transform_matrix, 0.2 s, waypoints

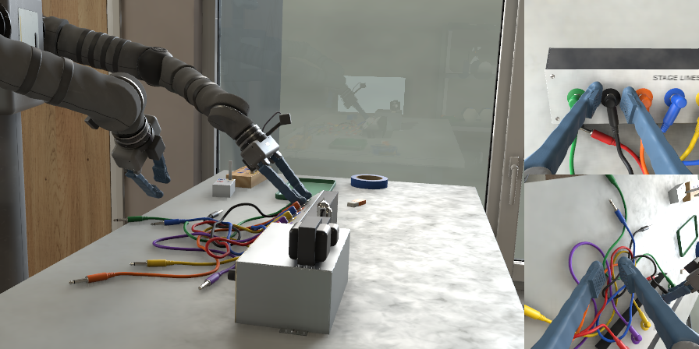R 411 -320 136, 22 69 -69, 38 59 71, 19. L 720 -180 75, 64 -26 -73, -46 -88 -9, 25. Camera 477 -1558 388, 11 98 -18, 99 -11 2
right matrix: -0.899 0.379 0.221 0.411 0.419 0.594 0.687 -0.320 0.130 0.710 -0.692 0.136; gripper: 0.019
left matrix: 0.617 -0.464 0.636 0.720 -0.396 -0.881 -0.259 -0.180 0.680 -0.092 -0.727 0.075; gripper: 0.025

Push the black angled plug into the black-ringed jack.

right matrix: -0.898 0.379 0.222 0.411 0.420 0.593 0.687 -0.320 0.129 0.710 -0.692 0.135
left matrix: 0.623 -0.467 0.627 0.704 -0.400 -0.880 -0.258 -0.164 0.672 -0.090 -0.735 0.106
